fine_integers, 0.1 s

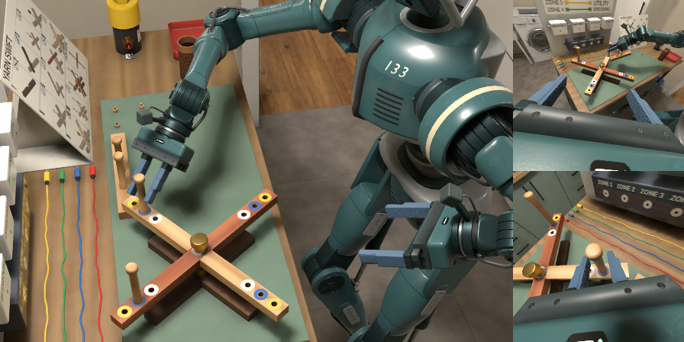R 587 -60 148, 65 46 -61, 57 -82 0, 32. L 298 346 330, 64 -66 -39, -75 -66 -11, 110. Base. Camera 770 1023 1221, -27 -68 -69, -93 37 0
58672,-6025,14778,-24772,-7753,-12259,3191,29768,34596,32987,21026,-10489,14716,11000,0,0,0

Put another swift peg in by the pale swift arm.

56697,-8356,16579,-24891,-7552,-12319,3191,29726,34568,33012,21026,-10493,14720,11000,-19,-4,0
